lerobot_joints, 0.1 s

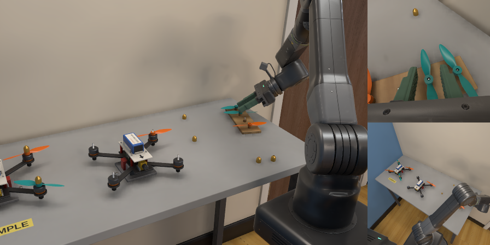R joints 35 50 79 61 66 58, 571 -176 47, 48 64 -60, 80 -60 0, 34. Torso joints 417. Camera -379 734 624, 74 -51 -45, -56 -83 3
{"j1.pos": 34.7, "j2.pos": 50.3, "j3.pos": 78.6, "j4.pos": 60.6, "j5.pos": 66.5, "j6.pos": 57.8, "grip.pos": 31, "t1.pos": 417.3}

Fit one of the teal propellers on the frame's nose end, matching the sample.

{"j1.pos": 34.7, "j2.pos": 51.2, "j3.pos": 78.7, "j4.pos": 61.0, "j5.pos": 66.0, "j6.pos": 56.7, "grip.pos": 31, "t1.pos": 417.3}
